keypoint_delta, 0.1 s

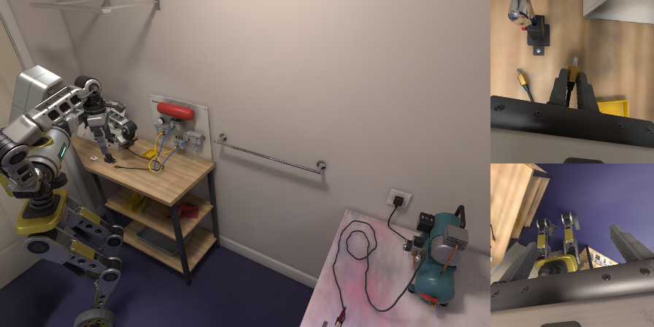R -508 527 897, 0 100 0, 28 0 -96, 110. L -732 907 1486, -43 83 36, 64 0 77, 16. Base. Camera 1784, -1 57 82, 100 1 0

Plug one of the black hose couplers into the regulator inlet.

R500500500 L510483499519500508532500539 B500500500
